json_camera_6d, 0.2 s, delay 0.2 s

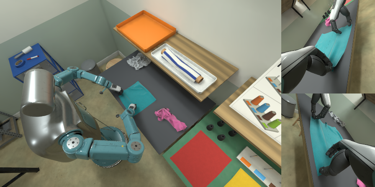R -63 158 1149, 13 49 86, 23 -86 46, 47, tips 15 16 125, 21 77 126, 4 78 125. L -199 5 1237, 13 50 86, -99 2 14, 0, tips 15 -44 122, 20 -54 124, 5 -52 123. Base. Camera 1073, -13 -49 -86
{"right": {"position": [-0.063, 0.158, 1.149], "rotation": [-0.965, -0.134, 0.227, 0.227, -0.861, 0.456], "gripper": 0.047, "thumb": [0.015, 0.016, 0.125], "index": [0.021, 0.077, 0.126], "middle": [0.004, 0.078, 0.125]}, "left": {"position": [-0.199, 0.005, 1.237], "rotation": [-0.056, 0.868, -0.494, -0.989, 0.018, 0.144], "gripper": 0.000, "thumb": [0.015, -0.044, 0.122], "index": [0.020, -0.054, 0.124], "middle": [0.005, -0.052, 0.123]}, "base": [0.000, 0.000, 0.000]}

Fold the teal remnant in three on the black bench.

{"right": {"position": [-0.063, 0.161, 1.153], "rotation": [-0.965, -0.134, 0.227, 0.228, -0.859, 0.459], "gripper": 0.044, "thumb": [0.016, 0.019, 0.124], "index": [0.022, 0.078, 0.125], "middle": [0.004, 0.076, 0.125]}, "left": {"position": [-0.198, 0.005, 1.238], "rotation": [-0.056, 0.868, -0.494, -0.990, 0.017, 0.143], "gripper": 0.000, "thumb": [0.018, -0.063, 0.113], "index": [0.020, -0.040, 0.118], "middle": [0.005, -0.048, 0.121]}, "base": [0.000, 0.000, 0.000]}
